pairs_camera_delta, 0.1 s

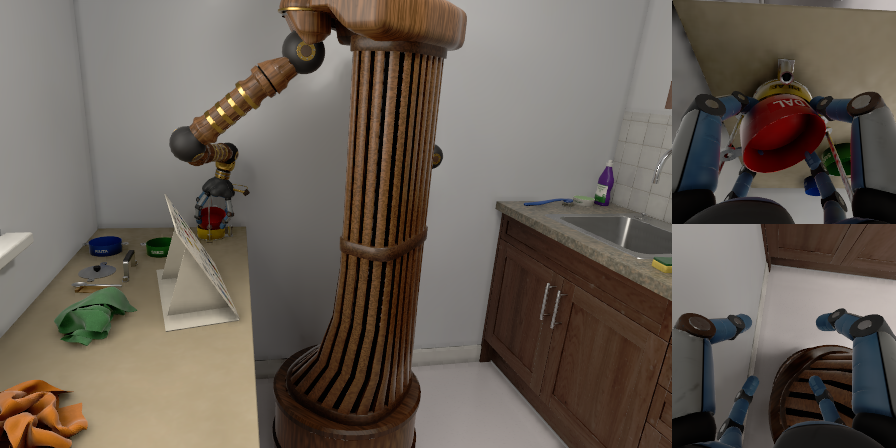R 220 198 2085, 50 77 39, -35 60 -72, 126, tips 0 -73 179, 73 0 179, 0 73 179, -73 0 179. L -509 -19 1911, -29 93 22, 82 36 -44, 104, tips 0 61 178, 58 0 178, -2 -62 179, -61 -2 179. Base. Camera 1447, 5 -95 -30

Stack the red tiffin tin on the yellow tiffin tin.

R: position x=+0 y=+0 z=+0 grip=-1 index index_x=+0 index_y=+0 index_z=+0 middle middle_x=+0 middle_y=+0 middle_z=+0 ring ring_x=+0 ring_y=+0 ring_z=+0 | L: position x=-1 y=+0 z=+0 rotation rx=+0.1 ry=+0.0 rz=+0.0 grip=-15 thumb thumb_x=+0 thumb_y=-2 thumb_z=+0 index index_x=-1 index_y=+0 index_z=+0 middle middle_x=-1 middle_y=+3 middle_z=+0 ring ring_x=+3 ring_y=+1 ring_z=+0 | base forward=+0 left=+0 turn_left=+0.0
